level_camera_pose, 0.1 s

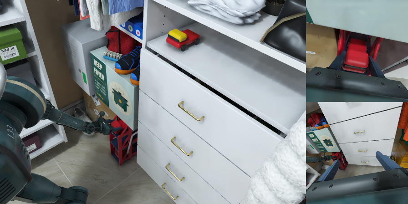R -46 777 257, 47 26 85, 87 0 -49, 110. L -157 1128 955, 67 49 55, 63 1 -78, 66. Camera 1508, 5 69 72, 100 -7 0
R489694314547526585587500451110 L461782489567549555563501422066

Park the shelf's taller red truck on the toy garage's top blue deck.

L463782490567549555563501422056
